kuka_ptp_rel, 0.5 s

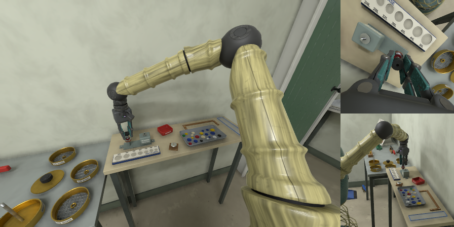R joints 138 21 50 104 -49 -67 46, 687 -13 86, 1 0 -100, -20 98 0, 25. Torso joints 435. Camera 135 -35 463, 82 -35 -46, -39 -92 0

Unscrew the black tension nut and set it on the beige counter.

PTP_REL {A1 -7.85, A2 4.69, A3 10.48, A4 -0.12, A5 -8.27, A6 -7.44, A7 -54.92}
GRIP(15.3)
